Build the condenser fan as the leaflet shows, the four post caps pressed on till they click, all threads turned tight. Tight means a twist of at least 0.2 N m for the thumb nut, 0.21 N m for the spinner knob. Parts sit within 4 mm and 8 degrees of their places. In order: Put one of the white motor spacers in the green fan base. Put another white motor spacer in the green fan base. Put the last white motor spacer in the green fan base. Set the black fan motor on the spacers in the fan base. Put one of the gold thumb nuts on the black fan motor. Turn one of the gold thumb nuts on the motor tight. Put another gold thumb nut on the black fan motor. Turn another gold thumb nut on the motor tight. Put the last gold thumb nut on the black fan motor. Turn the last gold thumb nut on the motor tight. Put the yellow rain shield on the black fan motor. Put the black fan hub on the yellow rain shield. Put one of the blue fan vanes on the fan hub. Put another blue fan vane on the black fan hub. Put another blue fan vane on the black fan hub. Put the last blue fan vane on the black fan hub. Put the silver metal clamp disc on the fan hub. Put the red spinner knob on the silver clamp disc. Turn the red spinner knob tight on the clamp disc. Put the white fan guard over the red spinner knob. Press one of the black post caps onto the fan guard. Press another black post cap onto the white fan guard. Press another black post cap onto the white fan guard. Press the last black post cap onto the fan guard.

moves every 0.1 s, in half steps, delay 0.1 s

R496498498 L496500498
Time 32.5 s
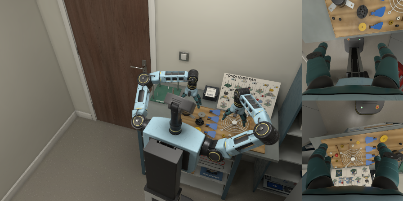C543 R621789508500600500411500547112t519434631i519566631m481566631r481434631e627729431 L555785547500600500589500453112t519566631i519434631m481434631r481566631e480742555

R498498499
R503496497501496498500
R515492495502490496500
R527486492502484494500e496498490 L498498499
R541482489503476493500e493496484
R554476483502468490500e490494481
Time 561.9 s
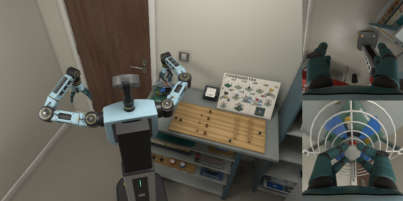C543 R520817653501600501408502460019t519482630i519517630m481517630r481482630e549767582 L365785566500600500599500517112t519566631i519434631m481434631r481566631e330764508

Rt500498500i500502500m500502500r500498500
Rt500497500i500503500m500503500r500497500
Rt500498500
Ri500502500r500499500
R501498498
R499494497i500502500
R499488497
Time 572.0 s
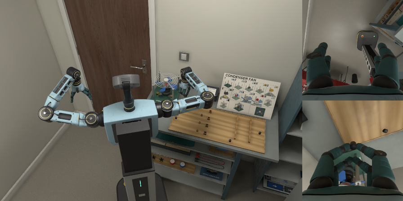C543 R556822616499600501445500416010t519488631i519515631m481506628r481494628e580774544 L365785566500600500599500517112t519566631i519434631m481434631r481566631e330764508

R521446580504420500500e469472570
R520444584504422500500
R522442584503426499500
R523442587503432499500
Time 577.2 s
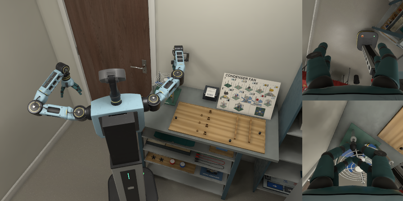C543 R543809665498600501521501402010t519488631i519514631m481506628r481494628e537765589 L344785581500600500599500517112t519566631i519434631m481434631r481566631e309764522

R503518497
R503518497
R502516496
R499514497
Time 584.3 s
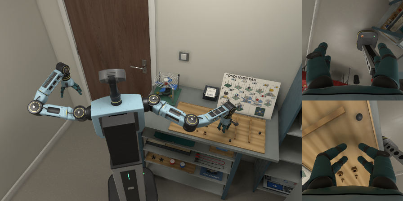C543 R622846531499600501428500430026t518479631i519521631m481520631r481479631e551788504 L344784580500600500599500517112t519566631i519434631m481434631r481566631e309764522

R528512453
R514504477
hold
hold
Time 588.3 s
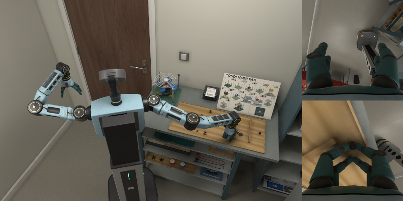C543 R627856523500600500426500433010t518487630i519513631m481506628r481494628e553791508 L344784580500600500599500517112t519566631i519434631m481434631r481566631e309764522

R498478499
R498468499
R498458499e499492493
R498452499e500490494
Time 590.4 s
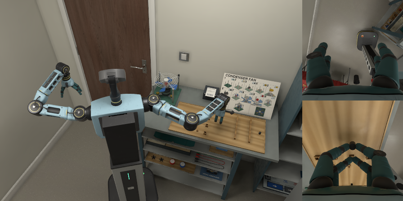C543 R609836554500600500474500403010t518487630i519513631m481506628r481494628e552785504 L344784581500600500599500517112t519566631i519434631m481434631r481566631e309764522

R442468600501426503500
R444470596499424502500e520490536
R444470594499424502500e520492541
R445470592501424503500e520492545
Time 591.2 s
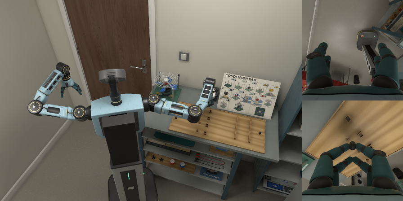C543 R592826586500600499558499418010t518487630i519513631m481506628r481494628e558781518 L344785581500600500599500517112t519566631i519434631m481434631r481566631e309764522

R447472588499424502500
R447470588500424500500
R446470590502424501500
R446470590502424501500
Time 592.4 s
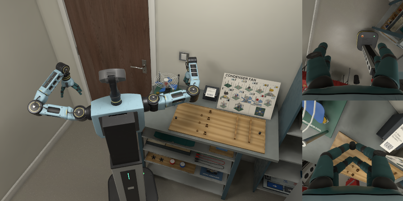C543 R565812633500600498595500532010t518487630i519513631m481506628r481494628e558773560 L344784581500600500599500517112t519566631i519434631m481434631r481566631e309764522

R437466606501440498500e449472604
R438466604503446499500
R446468590503456499500
R457474569503468499500
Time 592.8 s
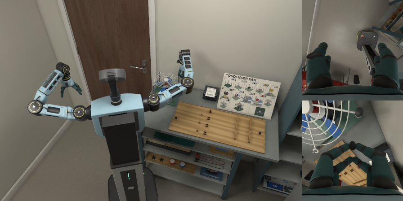C543 R555807651501600498579500561010t518487630i519513631m481506628r481494628e549768577 L344785581500600500599500517112t519566631i519434631m481434631r481566631e309764522

R473484541
hold
hold
hold
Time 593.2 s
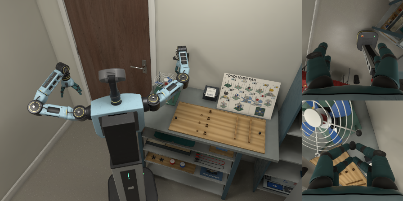C543 R551805656502600499574500567010t518487630i519513631m481506628r481494628e545767582 L344785581500600500599500517112t519566631i519434631m481434631r481566631e309764522

hold
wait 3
R500498496
hold
hold
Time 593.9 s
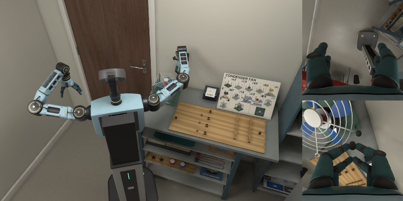C543 R551805656502600499574499567010t518487630i519513631m481506628r481494628e545767582 L344785581500600500599500517112t519566631i519434631m481434631r481566631e309764522

hold
B500503505
B500511519
B500522537
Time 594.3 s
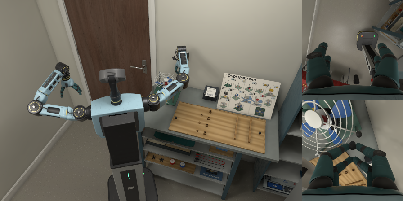C543 R548805658501600499573500568010t518487630i519513631m481506628r481494628e542767584 L342784579499600500598501519112t519566631i519434631m481434631r481566631e307764519

B500529550
B500530551
B500525542
B501515524
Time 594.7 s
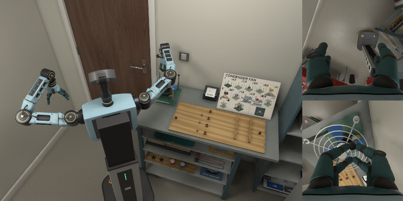C543 R511804669503600499563499578010t518487630i519513631m481506628r481494628e519767595 L318785562501600500595499533112t519566631i519434631m481434631r481566631e295764498

R518506499
hold
hold
hold
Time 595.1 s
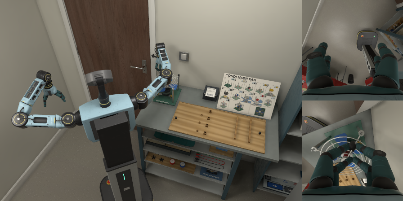C543 R511806671502600499562500578010t518487630i519513631m481506628r481494628e517767596 L320784561499600500594501534112t519566631i519434631m481434631r481566631e294764497

hold
hold
hold
hold
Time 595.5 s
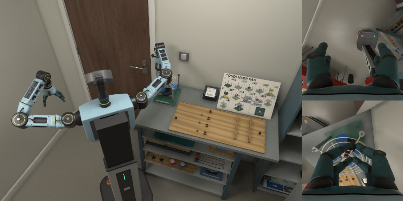C543 R510804670502600499562499579010t518487630i519513631m481506628r481494628e517767596 L318785560500600500594500534112t519566631i519434631m481434631r481566631e294764496

hold
hold
hold
R498498499
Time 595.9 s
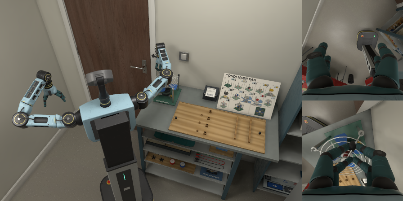C543 R510805670502600499562500579010t518487630i519513631m481506628r481494628e517767596 L319784560500600500594500534112t519566631i519434631m481434631r481566631e294764497

R500506511
R502514527
R502520538501498498500
R502518542
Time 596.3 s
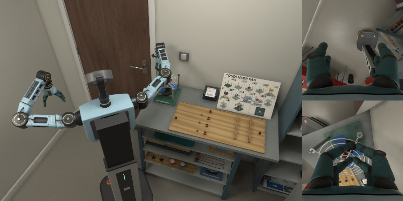C543 R510807674502600499562500579010t518487630i519513631m481506628r481494628e513767599 L319784560500600500594500534112t519566631i519434631m481434631r481566631e294764497

R501512530
hold
hold
hold
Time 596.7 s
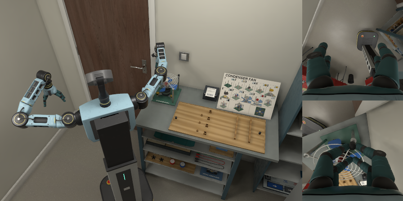C543 R511808678502600499561499579010t518487630i519513631m481506628r481494628e508766603 L319785560500600500594500534112t519566631i519434631m481434631r481566631e294764496

hold
hold
hold
Rt500507498i500486495
hold
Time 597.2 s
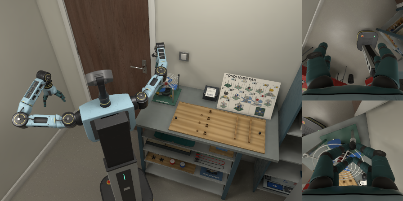C543 R511809678503600499561499579010t518487630i519513631m481506628r481494628e508766603 L319785560500600500594500534112t519566631i519434631m481434631r481566631e294764497

hold
hold
R501506498501500498500
R503514499502500496500
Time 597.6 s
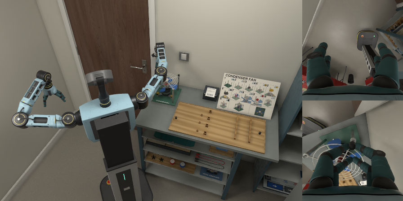C543 R511809678503600499561499579010t518486631i519512631m481506628r481494628e508767603 L319785560500600500594500534112t519566631i519434631m481434631r481566631e294764496

R503518497
R502518496
R502516496501500498500
R501514498
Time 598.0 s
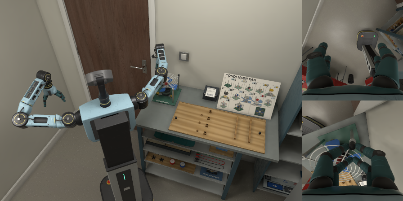C543 R511812678504600500561497579010t518486631i519512631m481506628r481494628e509768602 L319785560500600500594500534112t519566631i519434631m481434631r481566631e294764496

R499512497
R499510497
hold
R500504496
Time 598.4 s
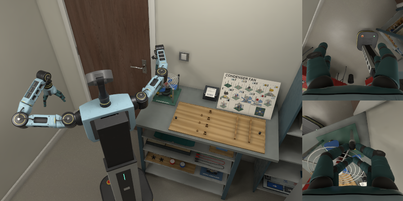C543 R511814678505600500561497579010t518486631i519512631m481506628r481494628e509769602 L319785560500600500594500534112t519566631i519434631m481434631r481566631e294764496

hold
hold
R499498497
hold
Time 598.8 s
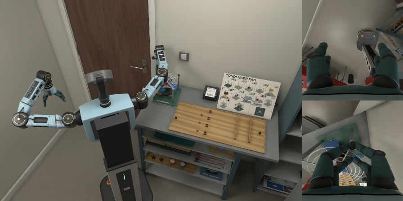C543 R511814678505600500561497579010t518486631i519513631m481506628r481494628e509769602 L319784560500600500594500534112t519566631i519434631m481434631r481566631e294764497

R499500497t500514494i500479489m500486493r500513493
R499504497t500521489i500469481m500477485r500523485
R499510497t500522488i500468479m500476484r500524484
R499514497t500522489i500467479m500476484r500525484
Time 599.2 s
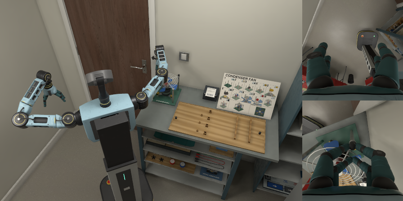C543 R511815678505600500561497579008t518488630i519512631m481505628r481495628e509769602 L319784560500600500594500534112t519566631i519434631m481434631r481566631e294764497

R499518497t500522489i500466478m500475483r500525483
R499518497i500465476m500474482r500526482
R501518498t500522488
Rt500522489
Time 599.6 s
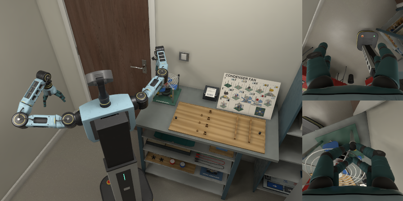C543 R511816678505600501561497579008t518489630i519513631m481505628r481495628e510770602 L319784560500600500594500534112t519566631i519434631m481434631r481566631e294764497

hold
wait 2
R501506498
R501498498
R500494500
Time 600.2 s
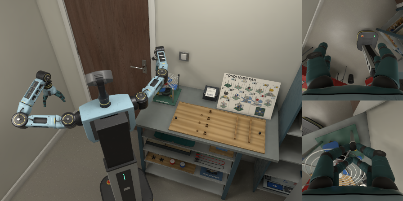C543 R511816678504600501561497579008t518489629i519513630m481505628r481495628e510770602 L319785560500600500594500534112t519566631i519434631m481434631r481566631e294764497

R501490498
hold
R499492497
hold
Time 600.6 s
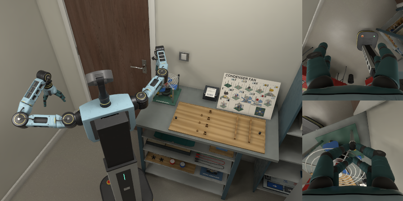C543 R511816678505600500561497579008t518488630i519512630m481505628r481495628e509769602 L319785561500600500594500534112t519566631i519434631m481434631r481566631e294764497

hold
Rt500512495i500481491m500486492r500514492
Rt499500500i500499500m500501500r500501500
Rt500498500i500502500m500502500r500498500
Rt500496500i500504500m500504500r500496500
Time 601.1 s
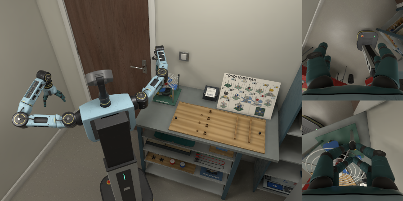C543 R511815678505600500561497579012t518486631i519514631m481507628r481494628e509769602 L319784560500600500594500534112t519566631i519434631m481434631r481566631e294764496

Rt501494500i500506500m500508501r500492501
Rt501494500i500506500m500510502r500490502
Rt500497500i500504500m500509502r500491502
Rt500499500m500507502r500493502
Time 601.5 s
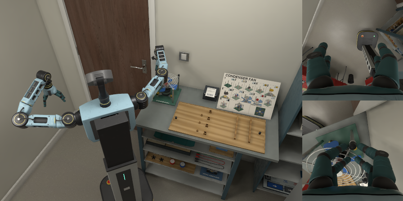C543 R511815678505600500561497579024t519480631i519520631m481515630r481485630e509769602 L319785560500600500594500534112t519566631i519434631m481434631r481566631e294764496

R500490496
R497472492m500503501r500497501
R485456479500498500500
R468448457500494500500
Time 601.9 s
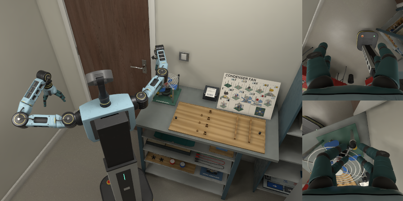C543 R510812678505600500561497579024t518480631i519520631m481519631r481481631e510768601 L319785561500600500594500534112t519566631i519434631m481434631r481566631e294764497

R449454429499490502500t500499500i500501500m500502500r500498500
R431468405499484502500
R421482388498478504500
R413494380498474504500
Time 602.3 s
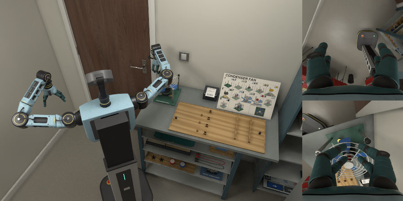C543 R500806665505600502554496584026t518479631i519521631m481521631r481479631e521768593 L319784560500600500594500534112t519566631i519434631m481434631r481566631e294764497

R412498378498472506500
R412500378496470505500
R411500379496470505500
R411500379496468505500
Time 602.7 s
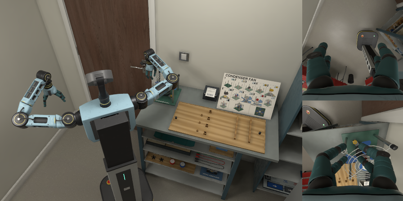C543 R486805645503600503540496592026t518479631i519521631m481521631r481479631e528770585 L319785560500600500594500534112t519566631i519434631m481434631r481566631e294764497

R411502379496468505500
R412500378496470505500
R413502380494472504500
R416500384494476504500
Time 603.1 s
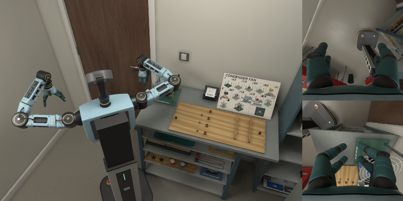C543 R471806626501600502524497597026t518479631i519521631m481521631r481479631e530771582 L319785560500600500594500534112t519566631i519434631m481434631r481566631e294764497

R426502396494480504500
R440500415497486503500e489486511
R460500440e492488510
R477500467497496501500
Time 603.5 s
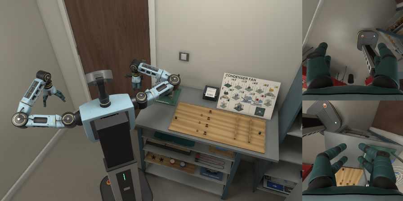C543 R460806612501600502515498599026t518479631i519521631m481521631r481479631e529769583 L319785560500600500594500534112t519566631i519434631m481434631r481566631e294764497

hold
hold
hold
hold
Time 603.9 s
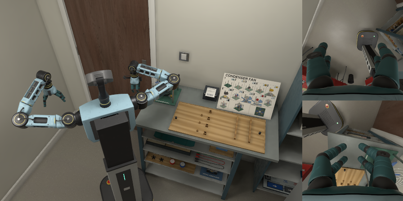C543 R459806610500600500514500599026t518479631i519521631m481521631r481479631e529769584 L319785560500600500594500534112t519566631i519434631m481434631r481566631e294764497

hold
B496496500
B490488500
B483480500
B476472500
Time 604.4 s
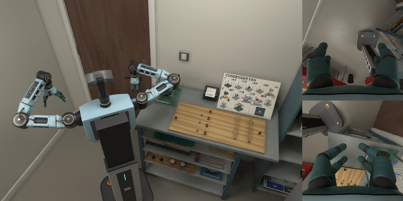C543 R461806609501600500514500599026t518479631i519521631m481521631r481479631e534769581 L321785559501600500594500534112t519566631i519434631m481434631r481566631e300764494

B470465500
B465459500
B461454500
B458451500
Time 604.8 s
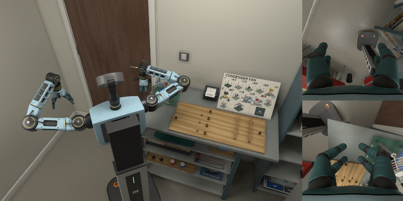C543 R482806601500600500514500599026t518479631i519521631m481521631r481479631e555769574 L342785551500600500594500534112t519566631i519434631m481434631r481566631e320764487

B456449500
B456448500
B456448500
B458450500
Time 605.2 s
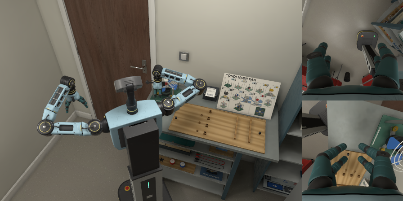C543 R509806591500600500514500599026t518479631i519521631m481521631r481479631e582769564 L368784541500600500594500534112t519566631i519434631m481434631r481566631e347764476

B461454499
B465459499
B470465500
B476471501
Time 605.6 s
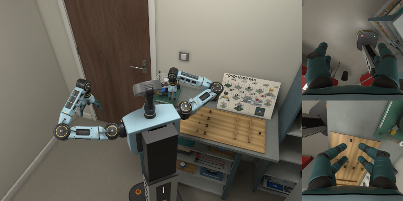C543 R533806582500600500514500599026t518479631i519521631m481521631r481479631e604769555 L393784533500600500594500534112t519566631i519434631m481434631r481566631e369764469

B482479500
B489488500
hold
R494498500
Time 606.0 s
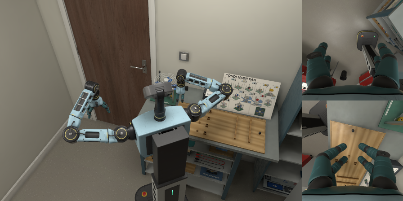C543 R543806578500600500514500599026t518479631i519521631m481521631r481479631e611769553 L402784529500600500594500534112t519566631i519434631m481434631r481566631e377764465

hold
hold
hold
R503518497
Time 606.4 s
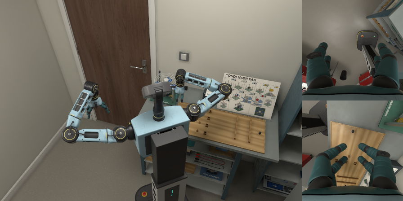C543 R541806579500600500514500599026t518479631i519521631m481521631r481479631e611769552 L401785529500600500594500534112t519566631i519434631m481434631r481566631e377764465

R496540500
R490572504
R485598505
R490620503
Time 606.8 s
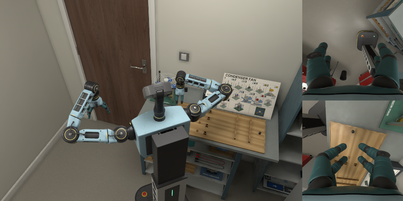C543 R540813579500600500514500599026t518479631i519521631m481521631r481479631e611771553 L401785529500600500594500534112t519566631i519434631m481434631r481566631e377764465

R498632499
R508634497
R513628495
R516606493
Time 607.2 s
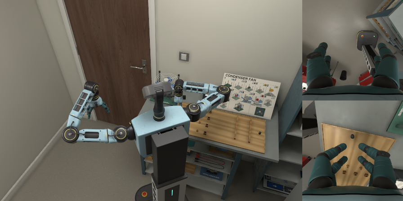C543 R540835580501600499514501599026t518479631i519521631m481521631r481479631e611776553 L401785529500600500594500534112t519566631i519434631m481434631r481566631e377764465

R513578495
R509546495
hold
hold
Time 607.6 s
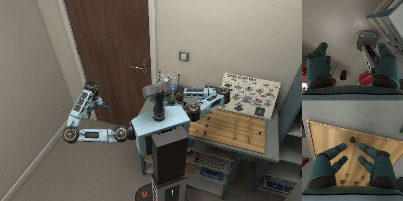C543 R542847579500600500514500599026t518479631i519521631m481521631r481479631e612778552 L401785529500600500594500534112t519566631i519434631m481434631r481566631e377764465

hold
hold
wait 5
R500514500
R497528501
